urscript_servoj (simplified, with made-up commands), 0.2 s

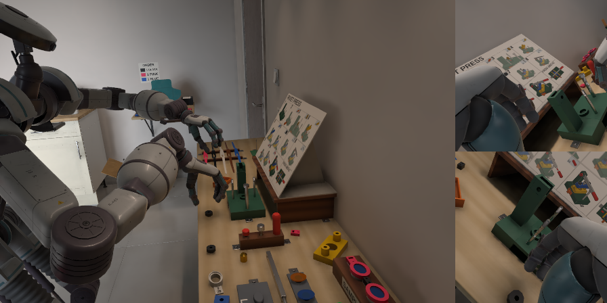R joints 80 43 -70 125 35 -82 60, 624 -49 70, 0 -1 -100, 97 25 -1, 54, tips 22 20 153, 33 95 155, 9 95 155. L joints 74 75 -61 123 69 -20 10, 664 218 176, 36 -34 -87, -65 58 -50, 45, tips 21 -26 153, 33 -91 155, 9 -90 154. Torso joints 472. Base. Camera 627 -1089 580, 7 95 -31, 99 -10 -6
right: servoj([1.3920, 0.7469, -1.2145, 2.1852, 0.6179, -1.4379, 1.0538])
right: rq_move(138)
right: set_thumb([0.022, 0.020, 0.153])
right: set_index([0.033, 0.095, 0.155])
right: set_middle([0.009, 0.095, 0.155])
left: servoj([1.2957, 1.3158, -1.0650, 2.1488, 1.2002, -0.3572, 0.1688])
left: rq_move(160)
left: set_thumb([0.021, -0.026, 0.153])
left: set_index([0.033, -0.091, 0.155])
left: set_middle([0.009, -0.090, 0.154])
set_torso([0.472])
set_base([0.000, 0.000, 0.0000])

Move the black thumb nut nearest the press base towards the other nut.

right: servoj([1.3590, 0.7523, -1.2216, 2.1646, 0.5882, -1.3875, 1.0443])
right: rq_move(153)
right: set_thumb([0.022, 0.024, 0.153])
right: set_index([0.033, 0.091, 0.155])
right: set_middle([0.009, 0.091, 0.155])
left: servoj([1.2962, 1.3148, -1.0643, 2.1488, 1.1987, -0.3591, 0.1705])
left: rq_move(159)
left: set_thumb([0.021, -0.024, 0.153])
set_base([0.000, 0.000, 0.0001])
